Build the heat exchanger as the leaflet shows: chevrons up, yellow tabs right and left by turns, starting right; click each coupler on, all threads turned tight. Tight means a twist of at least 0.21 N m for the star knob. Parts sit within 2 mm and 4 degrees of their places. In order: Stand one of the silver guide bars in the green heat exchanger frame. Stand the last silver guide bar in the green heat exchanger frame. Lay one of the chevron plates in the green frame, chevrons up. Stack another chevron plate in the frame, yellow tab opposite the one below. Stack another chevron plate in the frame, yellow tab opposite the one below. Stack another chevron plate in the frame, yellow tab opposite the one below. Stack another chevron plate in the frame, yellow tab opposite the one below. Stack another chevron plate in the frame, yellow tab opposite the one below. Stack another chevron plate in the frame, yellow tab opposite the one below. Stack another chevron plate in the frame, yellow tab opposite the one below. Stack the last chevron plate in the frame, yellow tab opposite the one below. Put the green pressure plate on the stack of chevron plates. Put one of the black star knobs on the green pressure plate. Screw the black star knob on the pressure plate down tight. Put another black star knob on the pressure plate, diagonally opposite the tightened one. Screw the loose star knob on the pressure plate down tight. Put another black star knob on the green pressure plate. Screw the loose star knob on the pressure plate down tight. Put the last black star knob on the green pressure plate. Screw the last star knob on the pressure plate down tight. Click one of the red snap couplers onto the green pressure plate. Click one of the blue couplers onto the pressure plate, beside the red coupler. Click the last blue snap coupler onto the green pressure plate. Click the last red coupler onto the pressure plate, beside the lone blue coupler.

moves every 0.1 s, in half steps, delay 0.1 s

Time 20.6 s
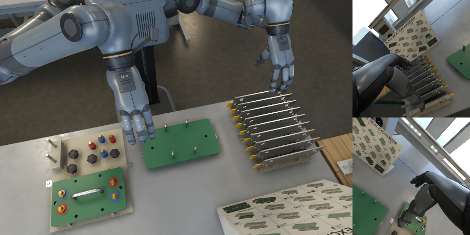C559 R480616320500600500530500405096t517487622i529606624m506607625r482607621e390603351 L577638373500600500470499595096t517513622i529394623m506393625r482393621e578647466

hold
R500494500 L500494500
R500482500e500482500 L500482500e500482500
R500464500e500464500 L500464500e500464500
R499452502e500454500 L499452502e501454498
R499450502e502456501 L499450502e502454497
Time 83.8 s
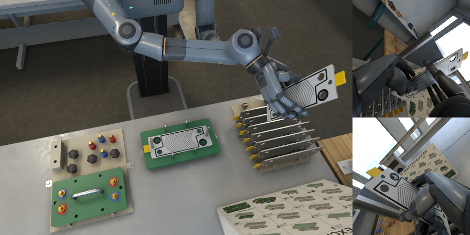C559 R589622341595526483477521405084t517497624i528599625m506595625r483597621e464619395 L585635355502510401403478495017t517470624i525436625m506437624r487459566e537672474

L500498510r500500501e506500512
L500496527i500501500e522498531
L499496544502502497500e531496553
L503498557506508492500e524494565
R493502500499498504500 L507504550512514487500e522492564
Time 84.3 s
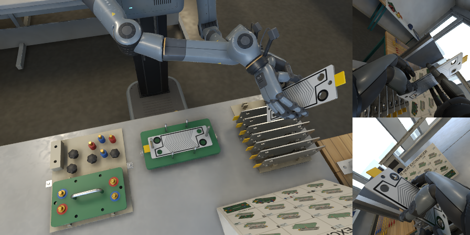C559 R589622341595526483477521405084t517497624i528599625m506595625r483597621e464619395 L585634362501511401402480496017t517470624i525437625m506437624r487460567e541672480

R480506497498496513500e478488479 L511510528519520482500
R464512491496492522500 L514512508522522477500
R452518487496488529500 L515514504522522477500
R445520487496486532500 L515514504522522477500
R444518488495486534500 L514514505522524477500
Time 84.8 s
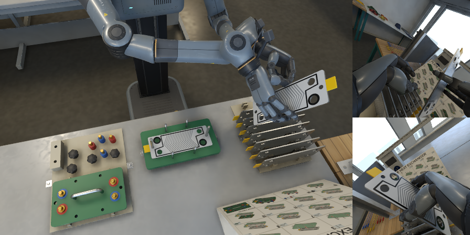C559 R581626340590542488480515403084t517497624i528599625m506595625r483597621e457617389 L588638368487530405401497513017t517470624i525437625m506437624r487460567e554666494

R445518487495486534500e454478471 L515514506522524477500
R447520488495484534500e459470472 L515514504522524477500
R447520488495484534500 L515514504522522477500
R447520488496486532500t499514502i500492502 L513514502521522478500
R444520488495486534500 L512514504521522478500
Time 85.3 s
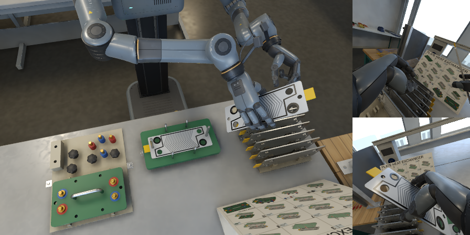C559 R566632337574567497491506401084t517497624i528599625m506595625r483597621e445612382 L591643369477552418407514535017t517470624i525437625m506437624r487460567e571654502

R444522488495486534500 L513514502522524477500
R442526487495486534500 L515514504522522477500e556422512
R436532485492486534500 L513514502522522477500e552420507
R431540486491486533500e458484489 L510514503522524477500
R425548487489488532500e454490491 L510514503522524477500
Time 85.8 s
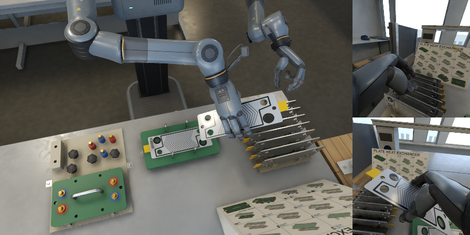C559 R549641334550586500503498400085t516496623i528599626m506595625r483597621e436607378 L595648370474572436421523557017t517470624i525437625m506437624r487460567e586635505

R421552486489488532500e453494493 L510514503522522477500
R419556485489488532500e455496494 L512516501522522477500
R419558485487488530500 L512516501522522477500
R421560486487488528500t501514502i500492501m500493500 L512514501521522478500
R425554487488490526500 L510516503524522478500
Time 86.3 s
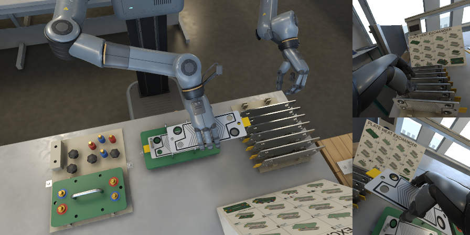C559 R527656329524597493516489402085t516496623i528599626m506595625r483597621e423606377 L598653372480588457441524577017t517470624i525437625m506437624r487460567e595614502

R434548488489492524500 L509516502524524478500
R452536491491494518500e480496500 L509516502522524477500
R471524496496496512500 L512516501522522477500
R487508498498498506500 L516524505521522478500
R494502498 L522540507521522478500
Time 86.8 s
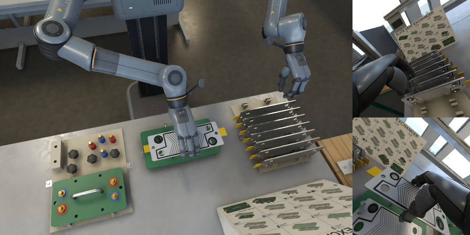C559 R513666327509599487524485404084t517496623i528598625m506595625r483597621e415607377 L601658373494598480464516592017t517470624i525437625m506437624r487460567e598595494

R497500500 L527552507516516482500
L527554507507510490500
L521544506502504497500
L509522504
hold
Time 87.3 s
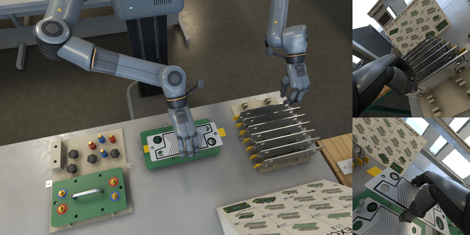C559 R513667327508599487524485404084t517496623i528598625m506595625r483597621e415607377 L608671375502599490476511596017t517470624i525437625m506437624r487460567e599600490

hold
hold
hold
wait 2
R496506515 L500508500
R493516530 L501520498
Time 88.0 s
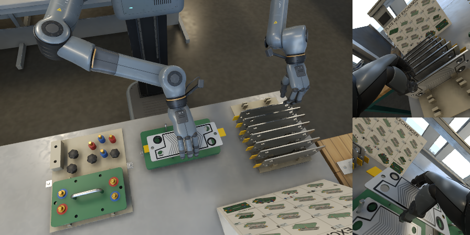C559 R513667327508599487524485404084t517496623i528598625m506595625r483597621e415607377 L608671375502599490475511596017t517470624i525437625m506437624r487460567e599600490

R491526543500500503500 L501530498
R489530549 L501532498
R489526544 L500530500
R492520534 L498522499t500497500i500502500m500502500
R496514519 L500512500t500495500i500505500m500505500
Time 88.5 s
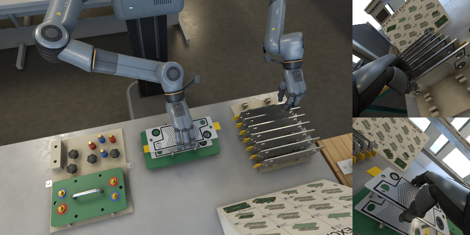C559 R510673337507599487524486404084t517496623i528598625m506595625r483597621e412611378 L608678374502599490475511596017t517470624i525437625m506437624r487460567e599607490

R500514507 L500506500t500495500
R500510500e506498499 Lt500495500i500505500m500504500
R500510500 Lt500495500i500505500m500505500
R500508500 Lt500495500i500505500
R500510503 Lt500495500i500505500m500505500
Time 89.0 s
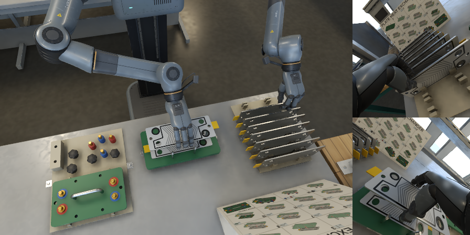C559 R510676339507599487524486404084t517496623i528598625m506595625r483597621e412612378 L608680374502599490475511596004t517463624i524444625m506443624r487460567e598609490

Lt501494498i500503499m500502499
R500502500 Lt502483493i499508496m500507496r500500497
Lt504473487i499512494m500511493
Lt504471486i499514493m500513492r500500497
Li499515494r500500497
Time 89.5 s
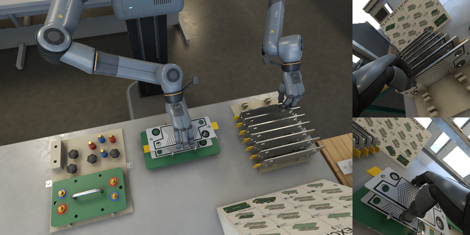C559 R510678340507599487524486404084t517496623i528598625m506595625r483597621e412613378 L608680374502599490475511596000t517461623i524446624m506446624r487459565e598609490

Lr500500497
Lm500513493r500500497
Li499515493r500500497
Ri501493502r499496501
Lr500499497
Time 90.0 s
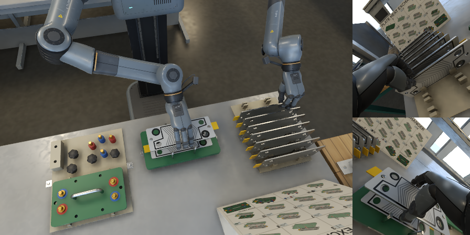C559 R510678340507599487524486404084t517496623i528598625m506595625r483597621e412613378 L608680374502599490475511596000t516460623i524446625m506446624r487459560e598609490

Ri500492502r499496500
Ri500492502r499497500
Ri500492502r499497500 Lr500499499
Ri500492502r499496501
R500500500i500491502r499496501
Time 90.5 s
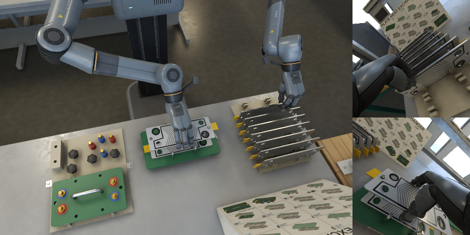C559 R510678340507599487524486404085t517496623i528600626m506595625r483597621e412613378 L608680374502599490475511596000t516460623i524446624m506446624r487458557e598609490

R499510502i500491502r499496501
R499522502500500497500i500491501r499497500
R499534502i501492501r499497500
R499542502501502498500i501492501r499497500
R500538500507500500500i501493502r499496501
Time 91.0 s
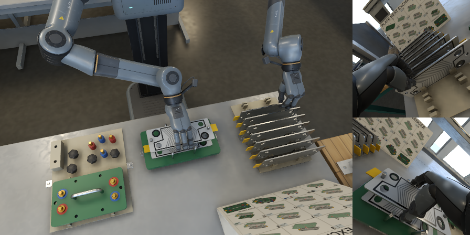C559 R510682340508599487524485404084t517496623i528598625m506595625r483597621e412616379 L608680374502599490475511596000t516460623i524446624m506446624r486458557e598609490

R500530500513500502500i501493502r499496501e508500499
R498518499513500502500i501492502r499496501
R500512500510500503500i501492502r499497500
Ri501492501r499498500
Rt500511501i500494501m500495500r499498500
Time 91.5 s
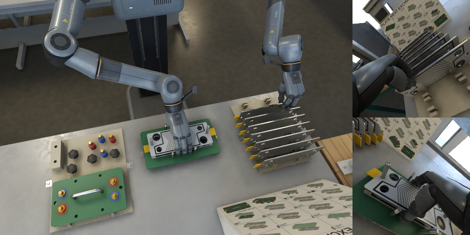C559 R510690340506600496523495403085t517496623i528599626m506595625r483597622e414617379 L608680374502599490475511596000t516460623i524446624m506446624r486458557e598609490

Rt500504501i500498501m500498500r500499500
Rt500500501i500501500m500501500r500501500
Rt500499501m500502500r500502500
Rt500500501i500502500m500502500r500502500
Rt500501501i500501500m500502500r500502500
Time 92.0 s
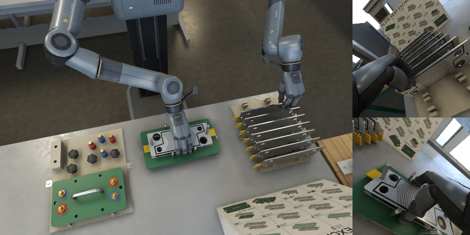C559 R510690340506600497523495403091t517491623i529601625m506597625r483598621e414617379 L608680374502599490475511596000t516460623i524446624m506446624r486458557e598609490

Rt500498499i500502499m500507499r500502501
Rt500496499i500503499m500511500r499508500
Ri500503499m500510499r499506500
Rm500504500
Rt501500500m500499500
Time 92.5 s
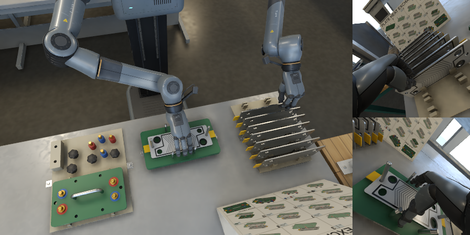C559 R510690340506600497523495403096t517487622i529605624m506608625r482606622e414617379 L608680374502599489475511596000t516460623i524446624m506446624r486458557e598609490

Rt500501500
hold
Rr500500499
R500496500 L500496500
R500472500 L500482500
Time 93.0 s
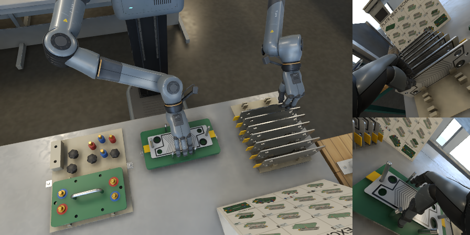C559 R510690340506600497523495403096t517487622i529606623m506607625r482606621e414617379 L608680374502599490475511596000t516460623i524446624m506446624r486458557e598609490

R500444500 L500464500t506473487
R498416503497500500500 L499448502
R497402510493500500500e484448491 L494434501
R497414528481498498500e485456494 L485422496
R498434543471496499500e486482499 L469416492502500501500
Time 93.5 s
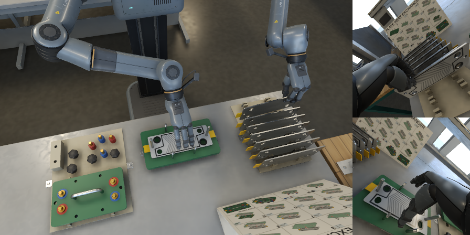C559 R510671341507599492523491403096t517487622i529606623m506607625r482607621e411609378 L608667374503599489475511596000t517460623i524446625m506446624r486458557e599600490

R498450553464494498500e492498501 L452416484503500502500
R496458552462494497500e500498500 L440422473505500504500
R499462552462496497500e508500499 L435440454510502510500
R505464546462496497500e517500498 L432460437517504518500
R517470535462494497500 L430478423522506521500
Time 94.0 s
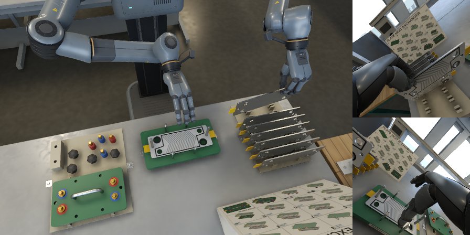C559 R509658354510591460527459413096t517487622i529606623m506607625r482607621e410607378 L593648367497600495476504597000t517460623i524445625m506447623r486458557e599595485

R527474520462494497500 L429486417523508522500
R541480505464496495500 L428486416525508524500
R552484494462496494500e563508499 L426484418523508522500t504473487i499517492m500511494
R562486484462496494500e569502501 L428486419522506524500
R568488479462494494500e568506506 L431488421520506523500
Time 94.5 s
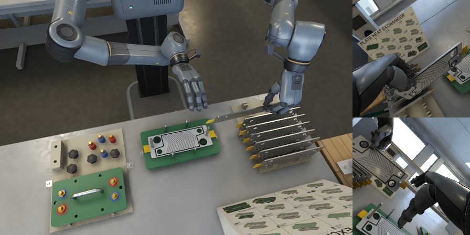C559 R520651355515571432528430434096t517487622i529606623m506607625r482607621e421608377 L573644346477596519485477596000t517460623i524445625m506447623r486458557e595611452

R570488477463494493500e570506510 L442490434518506519500
R570490477463494493500 L456492452513504512500
R570488477463496493500 L476494475507502508500
R567488477463496493500
R556490482469494495500
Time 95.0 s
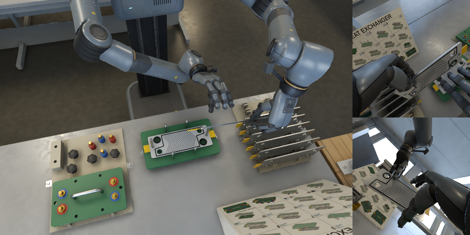C559 R538647347522543412525411463096t517487622i529606623m506607625r482607621e440611380 L561642333467588533492463592000t517460623i524445625m506447623r486458557e582610429

R542494487478496496500
R522498491488498496500
R505500496
hold
hold
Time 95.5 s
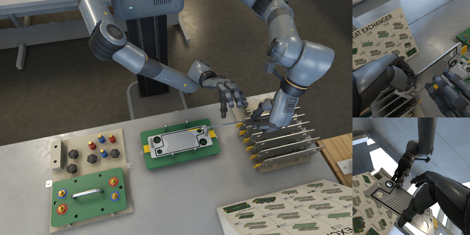C559 R546645345525529408523406477096t517487622i529606623m506607625r482607621e449614384 L561642334467589532492463593000t517460623i524445625m506447623r486458557e582610429

L500500500
hold
hold
hold
R501502488503500500500e503494500
R504504478504500498500 Lt503473487m500510495
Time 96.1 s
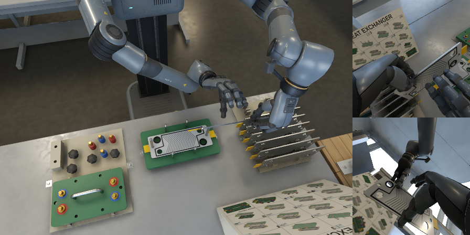C559 R546645344525529408523406476096t517487622i529606623m506607625r482607621e449614384 L561643333467589532492463593000t517460623i524445625m506447623r486458557e582610429

R507506470505500496500
R509510467507500498500
R508514469
R506514472
R504512478
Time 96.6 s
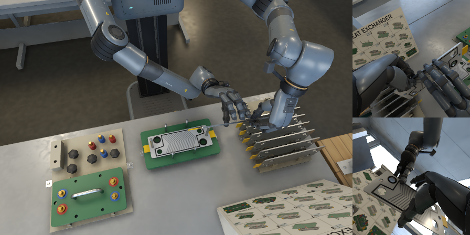C559 R548648336525533409521406472096t517487622i529606623m506607625r482607621e450615385 L561643333467589532492463593000t517460623i524445625m506447623r486458557e582610429

R504508485
R502504494
hold
hold
Rt500508502i500496501m500495500r501494500
hold
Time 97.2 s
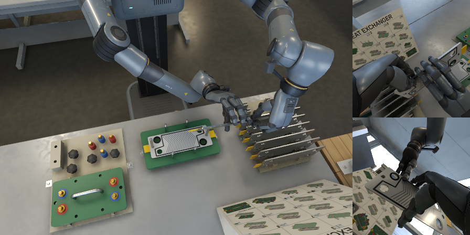C559 R549650333525533409521406472096t517487622i529606623m506607625r482607621e451616386 L561642333467589532492463593000t517460623i524445625m506447623r486458557e582610429

Rt500502501i500496501m500495500r501494500
Ri500498501m500495500r501494500
Rm500495500r500499500
Ri500499500m500495500
Rm500495500
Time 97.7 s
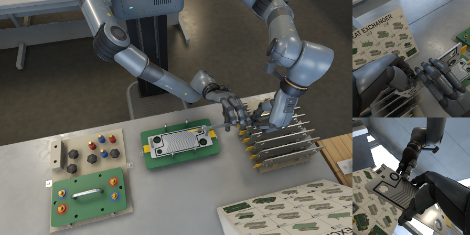C559 R549650333525533409521406472094t517490623i529603625m506599625r483599621e451616386 L561643334467589532492463593000t517460623i524445625m506447623r486458557e582610429

Rt500502501i500501500m500501500r500499500
Rt500509502i500498500m500501500r500498501
Rt500515503i500495501m500498500r500497501
Rt500517503i500492502m500495500
Lt503473487i498518491m500509496
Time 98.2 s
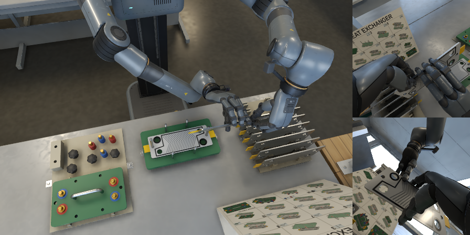C559 R549650333525533409521406472092t517491623i529601625m506598625r483598621e451616386 L561643333467589532492463593000t517460623i524445625m506447623r486458557e582610429

Rm500495500
Ri500492502m500495500r500498500
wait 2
Rt500506501i500496501m500498500r500499500
Rt500501500i500501500m500501500r500501500
Rt500499500
Rt500499500i500502499m500502500r500502500
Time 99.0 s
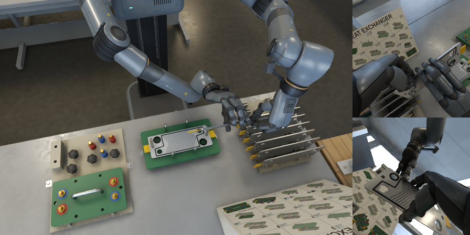C559 R549650333525533409521406472089t517494624i529601625m506597625r483598621e451616386 L561643333467589532492463593000t517460623i524445624m506447623r486458557e582610429

Rt500499500i500502499m500502500r500503500
Rt500498500i500502499m500503500r500503500
Rt500495499i500503499m500508500r500506500
Rt500495499i500505499r500505500
Ri501505498r500504500
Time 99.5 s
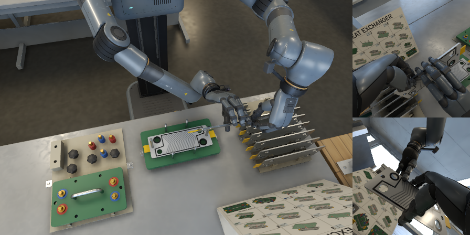C559 R549650333525533409521406472096t517489622i529603625m506604625r482604621e451616386 L561643333467589532492463593000t517460623i524445624m506447623r486458557e582610429

Rt500499500
Ri500501500
hold
hold
hold
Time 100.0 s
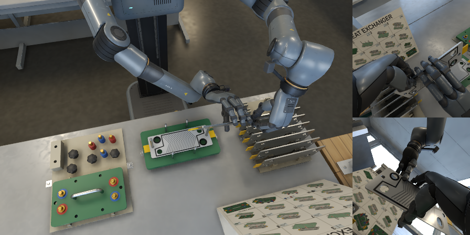C559 R549650333525533409521406472096t517487622i529607623m506607625r482607621e451616386 L561642333467589532492463593000t517460623i524445624m506447624r486458557e582610429

Ri500499500
hold
hold
hold
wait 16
R500502497494500501500
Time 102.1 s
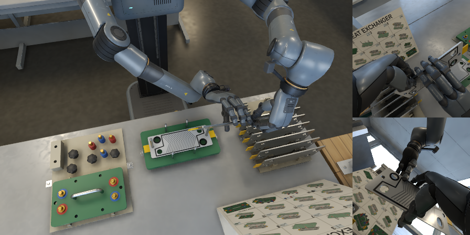C559 R549650333525533409521406472096t517487622i529606623m506607625r482607621e451616386 L561643334467589532492463593000t517460623i524445624m506447624r486458557e582610429

R499502494490502500500
R500500497492502501500
R500500500
hold
hold
Rt500509502i499492502m500498500r500497500
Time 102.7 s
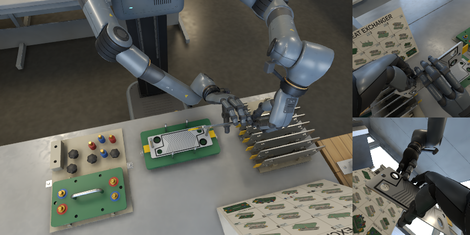C559 R549650333524528407522405477096t517487622i529606623m506607625r482607621e453618387 L561643334467589532492463593000t517460623i524445624m506447624r486458557e582610429

Rt500511502i499490502m500495500r500495500
Rt500510501
Rt500501500i500499500m500496499r500496500
Rm500496500r500496500
Rm500495500r500496500
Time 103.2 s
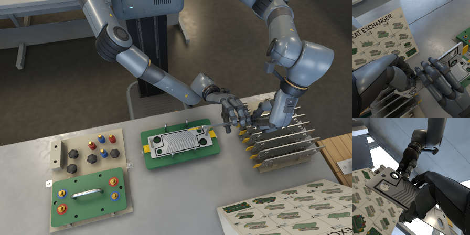C559 R549650333524528407522405477090t516494623i529601624m506601624r483601621e453618387 L561643334467589532492463593000t517460623i524445624m506447624r486458557e582610429

Rm500494501r500496500
Rm500495500r500496500
Rm500495500r500501500
Rt500507501i500496501m500501500r500500499
Rt500510502i500494501m500501500r500499500
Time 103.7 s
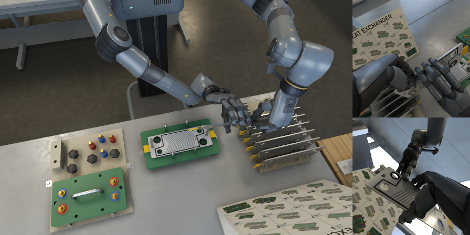C559 R549650333524528407522405477088t517493623i529601624m506595625r483598621e453618387 L561643334467589532492463593000t517460623i524445624m506447624r486458557e582610429

hold
Ri500494501m500497500r500497501
hold
Rr500498500
hold
hold
Rt500512501i499492502m500497500r500497501
Rt500517502i499489502m500495500r500496501
hold
Ri499488502m500495500r500497500
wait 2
Lt501486495i499510496m500504498
